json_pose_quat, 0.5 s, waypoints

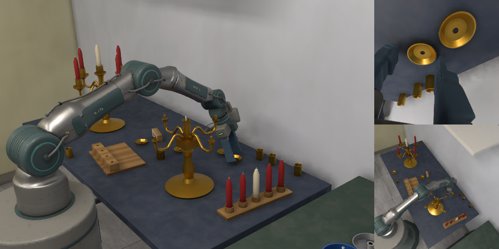R 837 -4 30, 31 -22 -93, 85 49 17, 70. Base. Camera -338 -1149 841, 58 72 -39, 77 -64 -5
{"arm": {"position": [0.837, -0.004, 0.030], "rotation": [0.192, 0.504, 0.842, -0.014], "gripper": 0.070}, "base": [0.000, 0.000, 0.000]}

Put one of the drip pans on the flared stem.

{"arm": {"position": [0.836, -0.007, 0.022], "rotation": [0.193, 0.500, 0.844, -0.012], "gripper": 0.030}}
